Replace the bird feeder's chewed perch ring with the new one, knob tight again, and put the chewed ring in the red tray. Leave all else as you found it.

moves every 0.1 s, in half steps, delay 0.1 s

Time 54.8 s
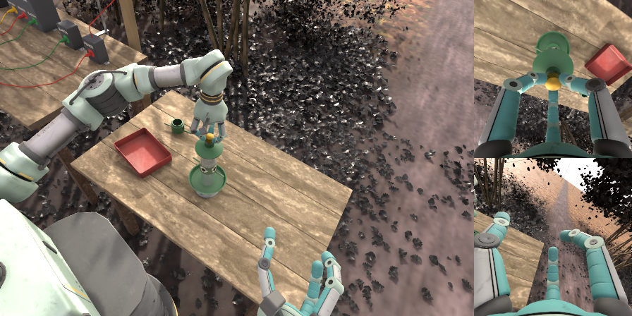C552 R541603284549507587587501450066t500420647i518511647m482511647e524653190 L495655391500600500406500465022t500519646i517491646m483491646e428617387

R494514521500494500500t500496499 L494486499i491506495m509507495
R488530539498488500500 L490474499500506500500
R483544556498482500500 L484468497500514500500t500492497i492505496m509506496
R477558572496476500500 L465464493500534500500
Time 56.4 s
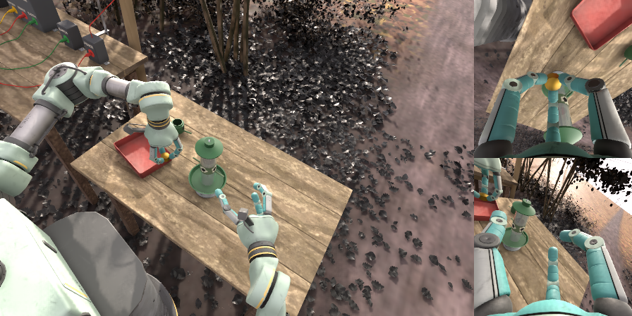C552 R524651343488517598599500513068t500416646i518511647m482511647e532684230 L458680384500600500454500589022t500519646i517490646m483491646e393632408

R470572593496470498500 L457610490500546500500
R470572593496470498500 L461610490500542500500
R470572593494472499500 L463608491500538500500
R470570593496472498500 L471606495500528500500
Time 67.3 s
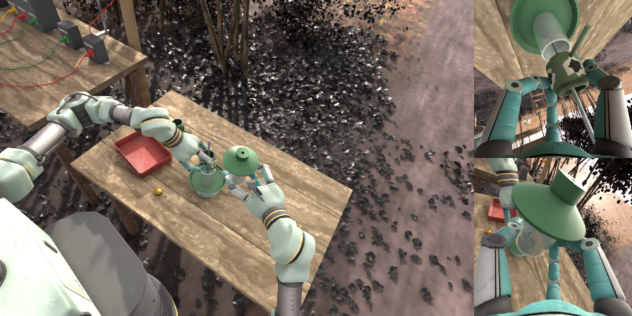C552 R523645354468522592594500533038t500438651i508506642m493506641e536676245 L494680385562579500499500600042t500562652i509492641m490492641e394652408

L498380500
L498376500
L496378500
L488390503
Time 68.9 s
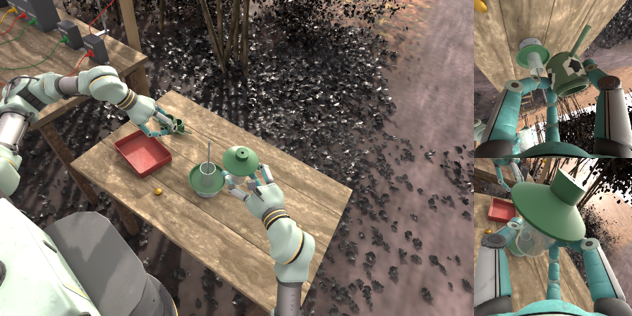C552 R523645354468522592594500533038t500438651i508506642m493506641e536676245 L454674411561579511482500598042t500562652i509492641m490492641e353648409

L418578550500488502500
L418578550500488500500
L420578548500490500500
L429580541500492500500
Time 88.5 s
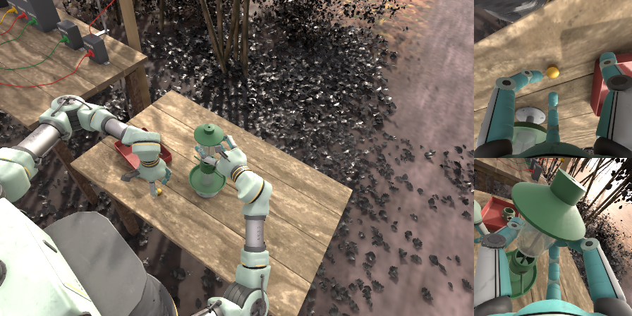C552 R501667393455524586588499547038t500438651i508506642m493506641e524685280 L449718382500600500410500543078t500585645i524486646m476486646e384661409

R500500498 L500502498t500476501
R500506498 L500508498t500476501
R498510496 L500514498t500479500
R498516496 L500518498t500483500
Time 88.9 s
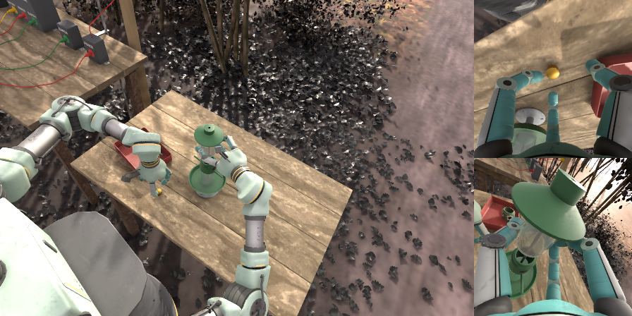C552 R501668393455524586588499547038t500438651i508506642m493506641e524685280 L449720382500600500410500543059t500560647i523486646m477487646e384662409

R498518496 L500520498t500485500
R500520498 L500522498t500488500
R500520498 L498522498t500488500
R500524498 L498522498t500488500
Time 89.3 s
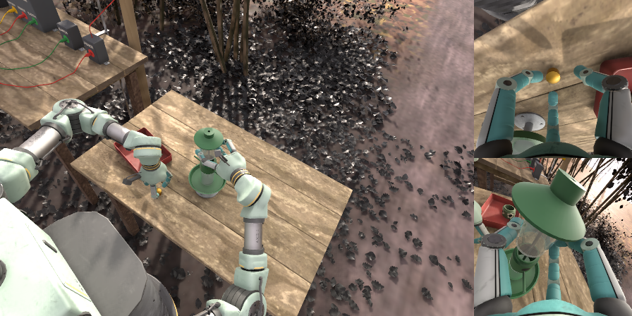C552 R501672393455524586588499547038t500438651i508506642m493506641e523688279 L449724382500600500410500543048t500543647i523486646m477487646e384664408

R498528498 L498520498t500488499
R498530498 L500516498t500491500
R498530498 L500510498t500498499i495503499m505503499
R498526496 Lt500498500i500500501m500500501
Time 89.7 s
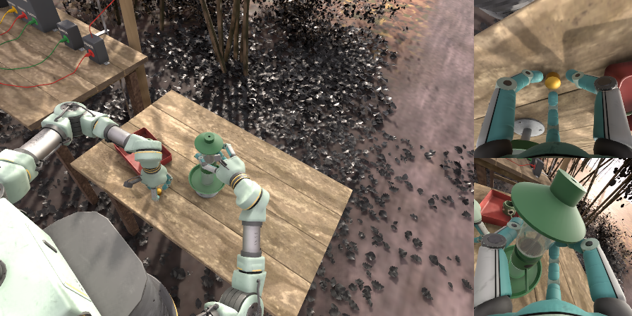C552 R501679393455524586588499547038t500438651i508506641m493506641e522691278 L449728382500600500410500543038t500531646i522487646m478488646e384667408

R498522496 Lt500498500i499501500m501501500
R498514498 Lt500494499i496502498m504502498
R500510498 Lt500499500i501499500m499499500
Lt500498500
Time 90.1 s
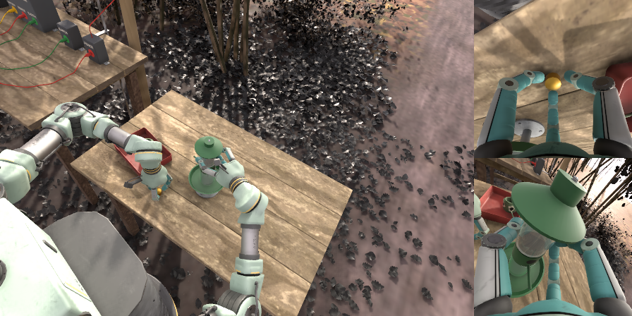C552 R501682393455524586588499547038t500438651i508506641m493506641e521693277 L449728382500600500410500543032t500528646i520488645m480489645e383667408

Li504498501
Lm498499501
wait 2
R498498498502500500500t500491498i502501500m497501500
Ri503501500
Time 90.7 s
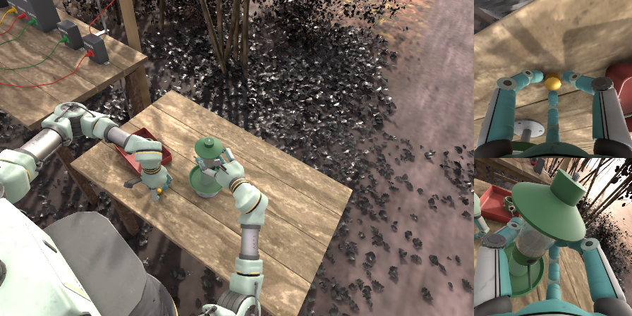C552 R501683393455524586588499547038t500438651i508506641m493506641e521693277 L449728382500600500410500543038t500527646i524486646m477487647e383667408

Rt500491498
Rt500492498i503500500m497501500
Rt500495499i504499500m496501501
Rm496502501
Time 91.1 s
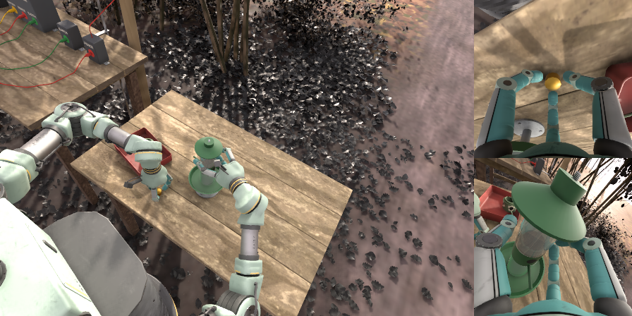C552 R501683393455523586588498547049t500427649i510508641m490507641e520693277 L449728382500600500410500543038t500527646i524486646m477487647e383667408

Rt500498500i504499499m496502501
Rt500498500i504500500m496503501
Rt500498500i504501500m496503501
Rt500497499i504503501m496503501
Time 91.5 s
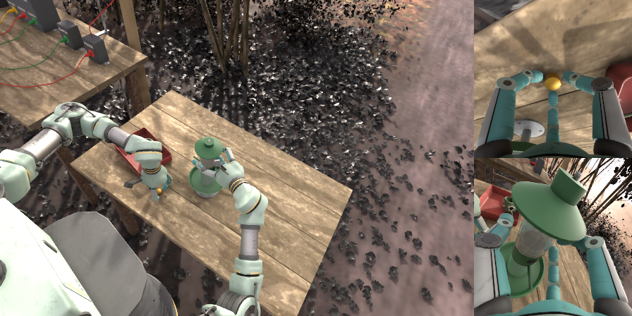C552 R501683393455524586588498547057t500424648i514508641m485510642e520693277 L449728382500600500410500543038t500527646i524486646m477487647e383667408

Rt500497499i504504502m496502501
Rt500497499i504505502
Ri504505502
Ri505505502
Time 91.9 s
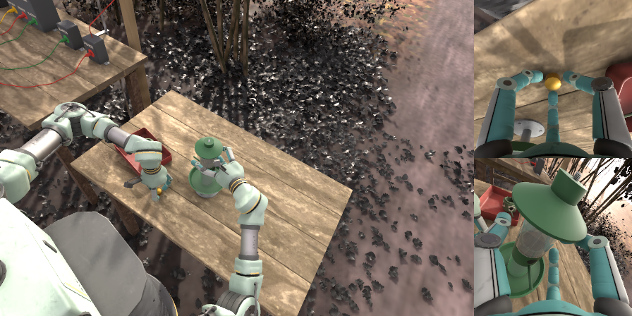C552 R501683393455523586588498547066t500420647i517512643m481512643e520693277 L449728382500600500410500543038t500527646i524486646m477487647e383667408

Rt500499500i503501501
Rt500498500i500498500 Lt500497500i497502500m504502500
Rt500497499i498497499 Lt500496500i496502500m505503500
Rt500497499i497496499 Li496502500
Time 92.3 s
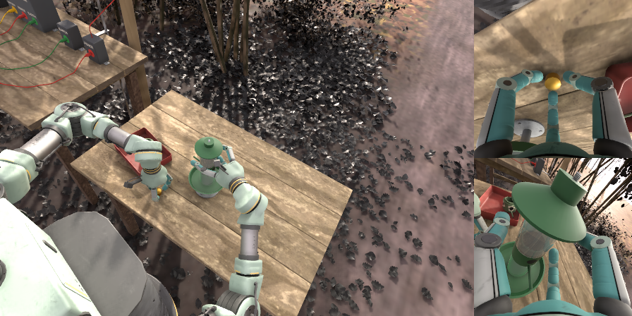C552 R501683393455523586588498547070t500418647i520514643m481512643e520693277 L449728382500600500410500543033t500525646i522487646m479488647e383667408

Rt500496499i496495498 Lt500496500i496502500m505503499
Ri496494498 Lt500496500i496502500m505503499
Rt500497499i496495498 Lt500496500i496502500m505503500
Rt500494497i499498499 Lt500496500i496503500m499500500
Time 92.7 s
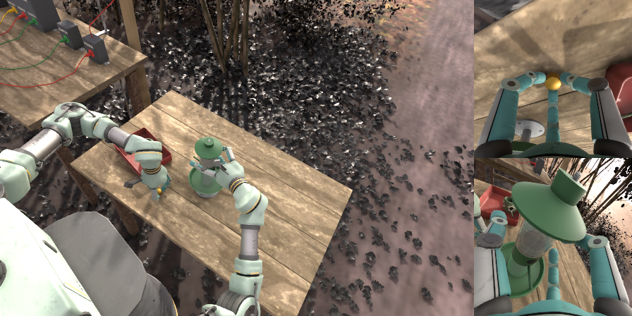C552 R501683393455523586588498547069t500414646i516509642m481512643e520693277 L449728382500600500410500543025t500521646i518489647m483490647e383667408

Rt500494497i502501501 Lt500497499i495503498m504503498
Ri505505502 Lt500493497i490506495m510506495
Rt500497498i506506503 Lt500492496i489507494m513507494
Rt500497498i506507503 L500496500i490506494m512506494
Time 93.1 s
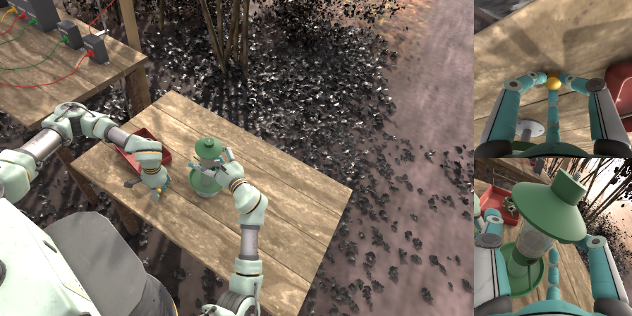C552 R501683393455523586588498547074t500408643i517511642m481512643e520693277 L449728382500600500410500543023t500520646i517490647m484491646e383667408

R501496494i505506502 L498488500
R505496489t500500501i502502500 L498478498
R510494483t500501501i498497499 L500456498
R518490476t500501501i497495501m501499502 L504436498500498500500
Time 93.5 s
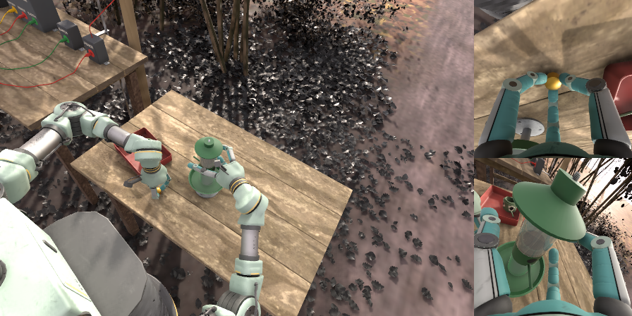C552 R502683392455524586588498547080t500406642i522516644m481512643e521693276 L448726382500600500410500543022t500520646i517490646m484491646e383665408

R527486463t500503501i498496501m502498501 L512414501500494500500t500492496i489506495
R535482449t500503502i497497501e515498464 L522400502500488500500t500490496i487507494m513507493
R544480432498500502500t500504502i498498501m501499501 L535392505500482500500t500489495i486508493m515508492
R547476421t500504502 L543388506500476500500i485508492m516508491
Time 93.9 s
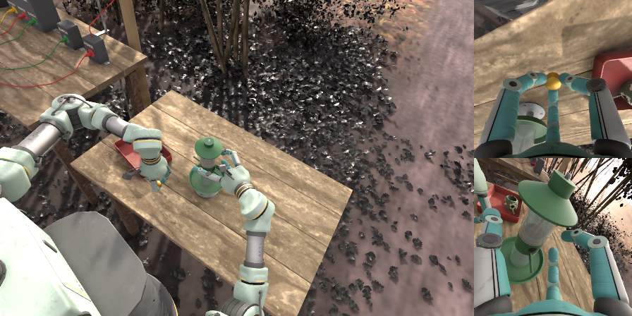C552 R507680385455524586588498547073t500409644i519512645m483511645e524693269 L451710383500600500408500538022t500520646i517490646m484491646e387655409

R545470420490500497500t500502501 L547388508500474500500
R541464424483498492500t500502500m499500501 L549386508500474500500
R538456428473498486500 L549386510500474500500
R536456432466500483500 L549386510500474500500
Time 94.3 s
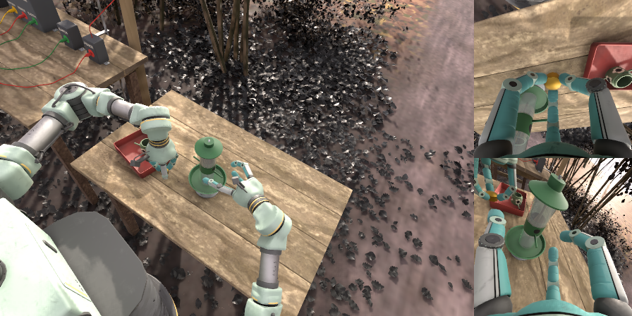C552 R516675371455531584588500547070t500413645i518511646m482511646e532684257 L460690384500600499403500522022t500520646i517490646m485491646e396642408

R534452435464500481500t500499500 L549386510500474500500
R531454439466500481500 L549388508500474500500
R525460445470500483500 L551392509502472500500
R520468456475500486500 L555398511502470500500
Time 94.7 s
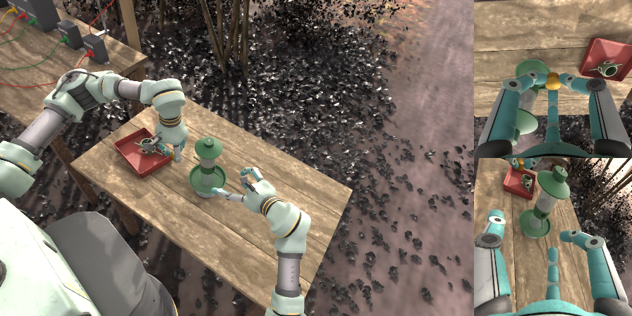C552 R523668359460554575588500547071t500412645i518511646m481511646e538667252 L470669386500600499400500505022t500520646i517490646m485491646e406627403

R513478469481500490500 L563410512502466500500
R508484481487500493500 L572424514500462500500
L576446515500458498500
L576464515502458498500
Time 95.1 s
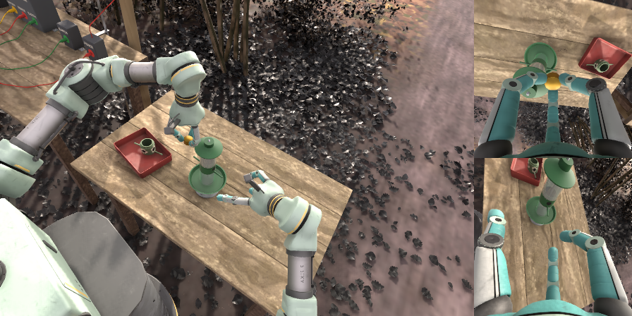C552 R526665353464564568588500547071t500412645i518511646m481511646e540660251 L483653389499600499402499483022t500520646i517490646m485491646e418615393

R498498498 L564488514502464498500
L545506510502474500500
L523516506
L506514503
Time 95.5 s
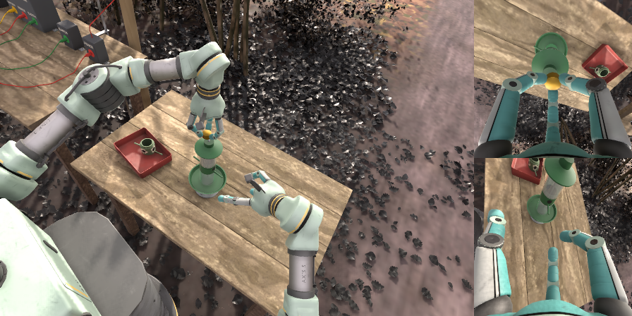C552 R526665353464564568588500547071t500412645i518511646m481511646e540660251 L495652391499600500408499462022t500520646i517490646m485491646e428614385

L498508500500498498500
hold
R496496500 L496498498
hold
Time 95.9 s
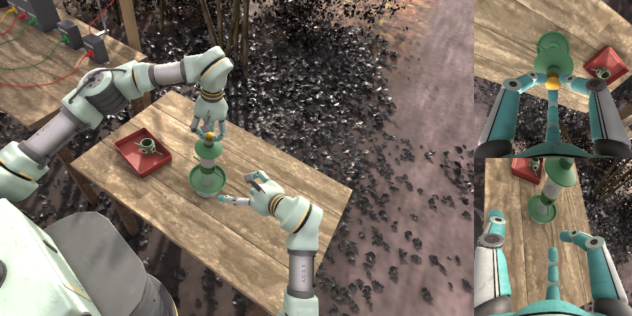C552 R526665353464564568588500547071t500412645i518511646m481511646e540660251 L495653391500600500408500461022t500520646i517490646m485491646e428616386

hold
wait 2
R494498503 L492498501
hold
hold
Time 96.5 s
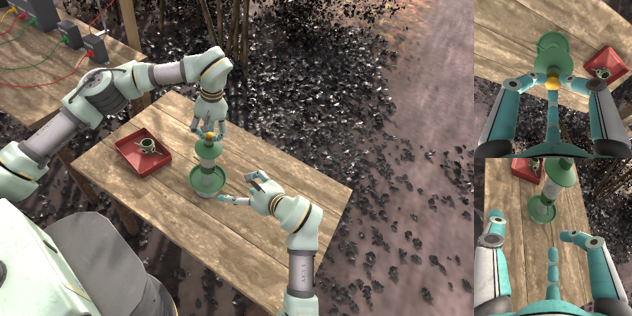C552 R526665353464564568588500547071t500412645i518511646m481511646e540660251 L495653392500600500408500461022t500520646i517490646m485491646e428616386

L496498498
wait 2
L496500498
L496504500
L496510500
L496512500
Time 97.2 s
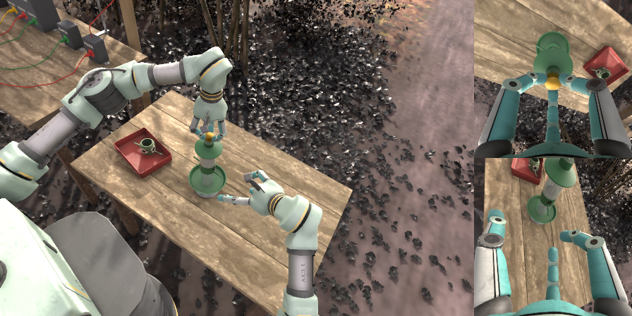C552 R526665353464564568588500547071t500412645i518511646m481511646e540660251 L495655392500600500408500461022t500520646i517490646m485491646e427616387

L496512500
L496508500500502500500
L496502498500514500500
L494500499500532500500
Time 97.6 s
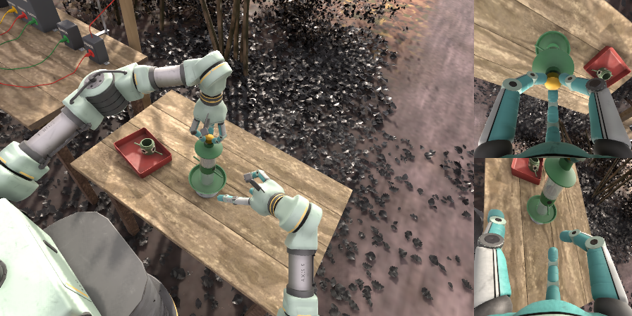C552 R526665353464564568588500547071t500412645i518511646m481511646e540660251 L495656392500600500408500462021t500519646i517490646m485491646e427618387

L496500498500564500500
L496500498500592500500
L496500498500612500500
L494500499500622500500
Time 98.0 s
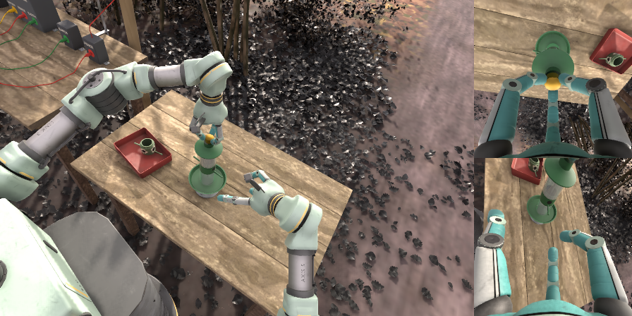C552 R526665353464564568588500547071t500412645i518511646m481511646e540660251 L495657392500600500401500515021t500519646i517490646m484491646e427616387

L494500499500626500500
L494500499498628500500
L494500501498628500500
L494500501500626500500
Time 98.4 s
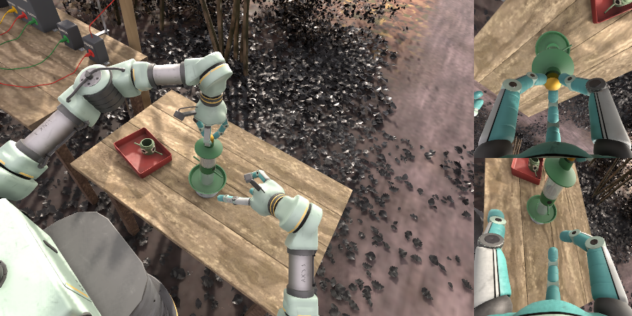C552 R526665353464564568588500547071t500412645i518511646m481511646e540660251 L495657392500600500443500582021t500519646i516489646m484491646e426613386

L494500501500626500500
L494500499500626500500
L494500501500628500500i487510493m517507492
L494500501500628500500
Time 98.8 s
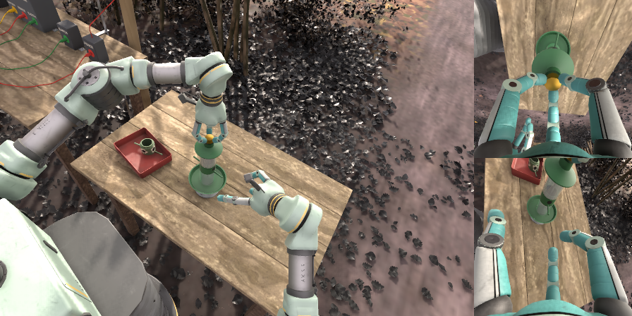C552 R526665353464564568588500547071t500412645i518511646m481511646e540660251 L495657391500600500511500599021t500519646i516489646m484492646e426610385

L494500501500628500500
L494500501500628500500
L494500501500628500500
L494498501500626500500
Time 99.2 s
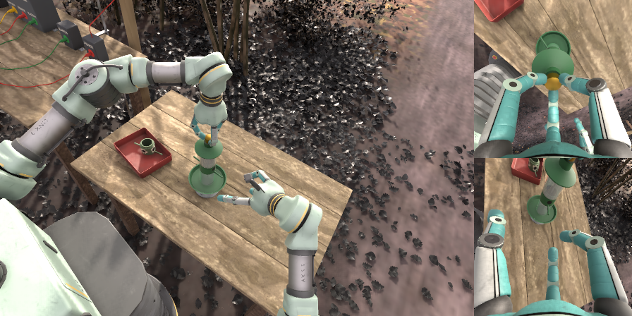C552 R526665353464564568588500547071t500412645i518511646m481511646e540660252 L495657391500600500581500559021t500519646i516490646m484491646e425609385

L496500500500626500500e506504495
L496500500500626500500
L496498500500628500500
L496498500500628500500
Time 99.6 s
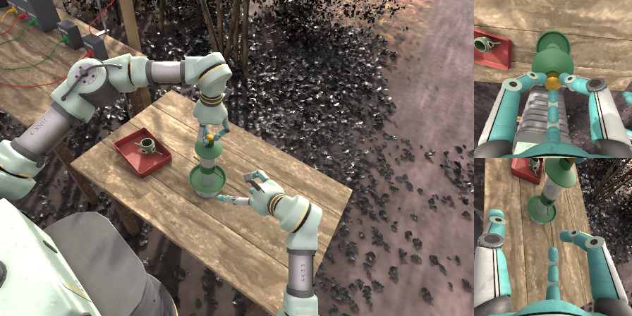C552 R526665353464564568588500547071t500412645i518511646m481511646e540660252 L495657391500600500596500472021t500519646i517490646m484491646e425608384

L496496500500628498500
L496496500500628498500
L496494500500628500500
L496494500500626500500
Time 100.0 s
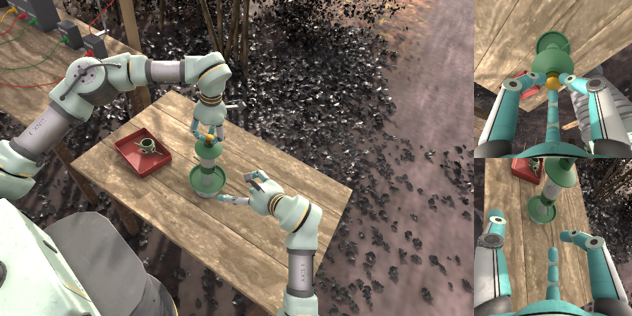C552 R526665353464564568588500547071t500412645i518511646m481511646e540660252 L495657391500600500553500415021t500519646i517490646m484491646e425606384

L498492500500622500500
L496492498500614498500
L496492498500588498500
L496492498500560500500
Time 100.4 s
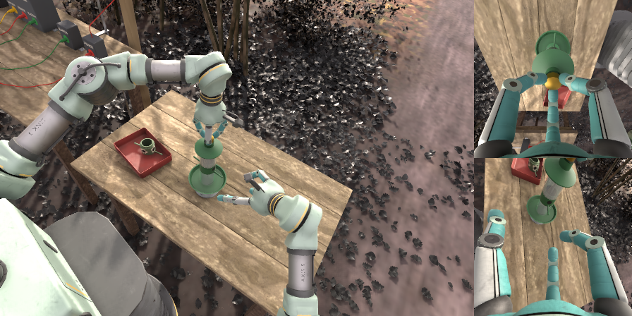C552 R526665353464564568588500547071t500412645i518511646m481511646e540660251 L495656392500600500480500402022t500520646i517490646m484491646e424605383

L496492498500530500500
hold
hold
hold
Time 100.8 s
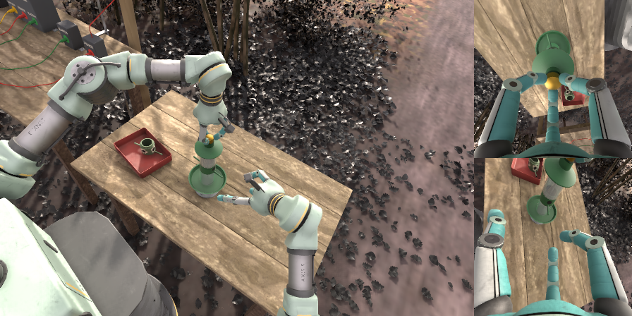C552 R526665353464564568588500547071t500412645i518511646m481511646e540660251 L495656392500600500462500408022t500520646i517490646m484491646e425605383

L496496498
hold
hold
L496496498
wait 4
L496494498500498500500t500492496i490506495m512504494
L496492498500494500500t500498499i497502499m504501499
L496492498500482500500t500501500i501500500m499500500
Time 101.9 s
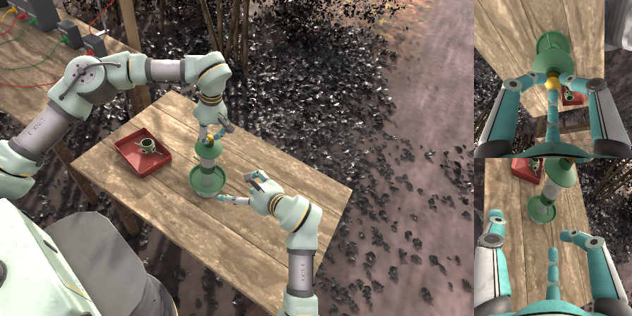C552 R526665353464564568588500547071t500412645i518511646m481511646e540660251 L495656392500600500463500407022t500520646i517490646m484491646e425605383

L496494498500464500500t500502500i502499500m498499500
L496496498500430500500t500503500i502498500m497499500
L496498498500400500500
L496500498500380500500t500501500i501499500m499500500
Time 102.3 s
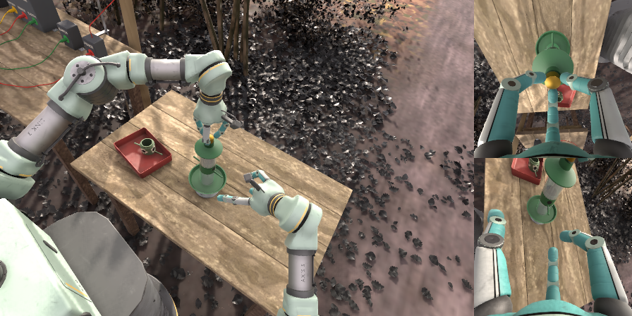C552 R526665353464564568588500547071t500412645i518511646m481511646e540660251 L495656391500600500502500400028t500523646i520489647m481489647e425605383

L496502500500370500500m498499500
L496502500500366500500t500500501i501500500
L496500500500364500500t500501501m498498500
L496500498502364500500
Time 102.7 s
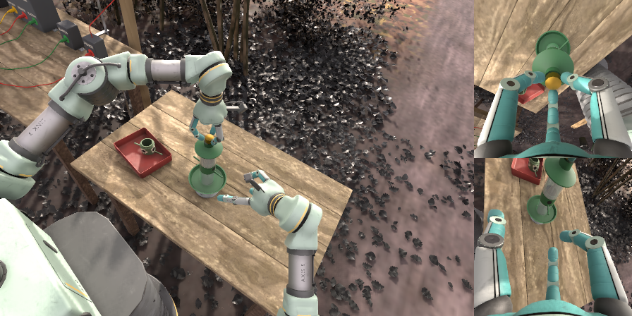C552 R526665353464564568588500547071t500412645i518511646m481511646e540660252 L495656392500600500577500436031t500524647i521488647m480489647e425606383

L496500498502364500500t500501500m499499500
L496500498500366500500
L496498500500366500500
L496498500500364500500
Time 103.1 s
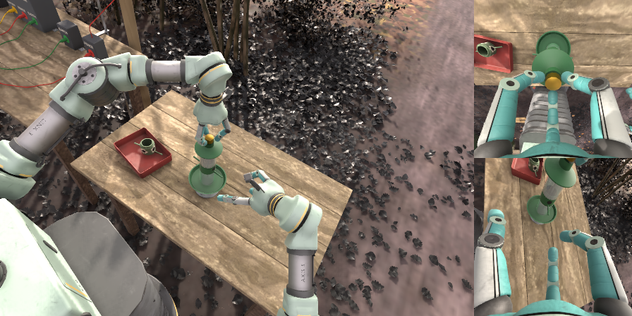C552 R526665353464564568588500547071t500412645i518511646m481511646e540660252 L495656392499600500599501517032t500524647i521488647m479488647e425607384

L496500498500364500500e508518503
L496500498500364500500
L496500498500366500500
L496500498502366500500
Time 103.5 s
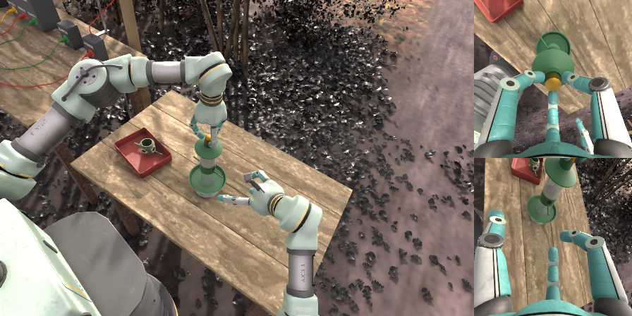C552 R526665353464564568588500547071t500412645i518511646m481511646e540660252 L495657392500600500550501587032t500524647i521488647m479488647e425609385

L496500498502366500500
L496500500500364500500
L496498500500364500500
L496500500500364500500
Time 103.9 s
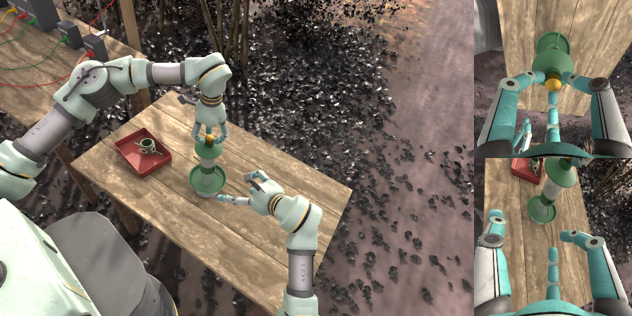C552 R526665353464564568588500547071t500412645i518511646m481511646e540660252 L495657392500600500456500590032t500524647i521488647m479488647e426611385

L496500498500364500500
L496500498500366498500e509522507
L496498500500366500500
L496500500500370500500
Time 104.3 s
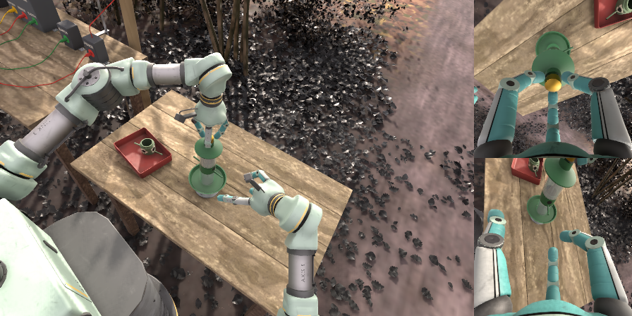C552 R526665353464564568588500547071t500412645i518511646m481511646e540660251 L495657391500600500406500535032t500524647i521488647m479488647e426613387

L496500498500378500500
L496500498500404500500
L496498498500434500500
L496498500500464500500
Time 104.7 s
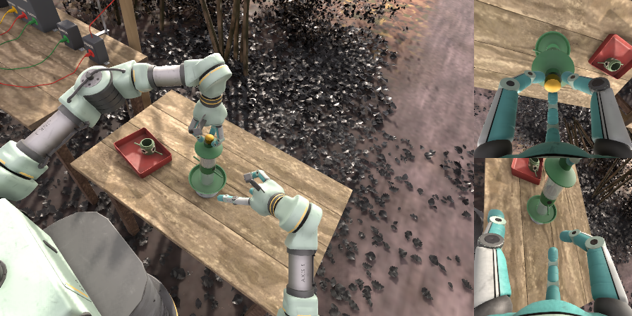C552 R526665353464564568588500547071t500412645i518511646m481511646e540660251 L495658392500600500405500468032t500524647i521488647m479488647e426615387

hold
hold
hold
L496496498500504498500t500495500i496502500m504503500
L496496498500508498500i495502500m505503500
